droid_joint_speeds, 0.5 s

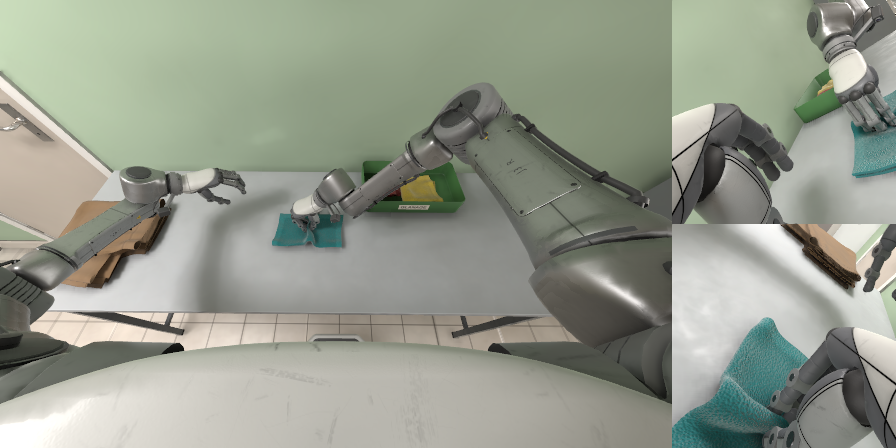R joints 84 19 -126 87 33 1 52, 543 107 821, 0 1 -100, 1 100 1, 6, tips 15 32 135, 25 53 135, 6 55 135, -11 52 131. L joints 20 61 -36 76 -43 49 87, 602 339 921, 21 -39 -90, -42 79 -44, 51, tips 13 -17 134, 24 -84 135, 6 -84 135, -12 -84 132. Torso joints 811. Base. Head 0 57. Camera 125 3 1495, 54 0 -84, 0 -100 0

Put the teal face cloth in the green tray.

[0.16, 0.08, 0.00, 0.18, 0.02, -0.02, 0.06, 1.00, 0.000, 0.000, 0.000, 0.000, 0.000, 0.000, 0.000, 0.000, 0.000, 0.000, 0.000, 0.000, 0.00, 0.00, 0.00, 0.01, 0.00, 0.00, 0.00, 0.51, 0.000, 0.000, 0.000, 0.000, 0.000, 0.000, 0.000, 0.000, 0.000, 0.000, 0.000, 0.000, 0.000, 0.000, 0.000, 0.000, 0.00, 0.00]
